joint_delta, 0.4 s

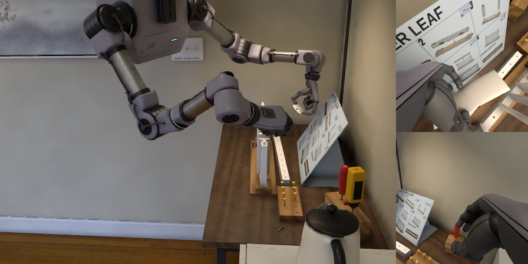R joints 29 1 97 57 -91 -14, 568 -78 365, -16 58 -80, 73 62 29, 27, tips 15 26 124, 22 68 125, 5 68 126, -11 40 66, -27 37 59. L joints 6 52 83 67 -94 17, 366 518 217, -56 -44 -70, -74 -11 66, 25, tips 15 -20 109, 23 -75 110, 5 -46 63, -12 -43 56, -28 -40 51. Torso joints 673. Base. Camera 1134 -1163 853, -57 73 -37, 79 61 -3

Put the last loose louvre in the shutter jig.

R507496473516511480501t500500500i500500500r500500500l500501499 L567385534496430532485t501492499i499508497m500500500r500500500l500500501 B500500500
